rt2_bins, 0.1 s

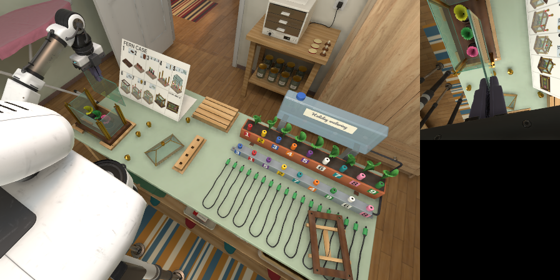R 569 380 316, 0 0 -100, 100 0 0, 2. Base. Camera 180 -358 916, 49 27 -83, 50 -86 1

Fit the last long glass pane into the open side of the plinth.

0 128 145 126 128 128 128 254 128 128 128
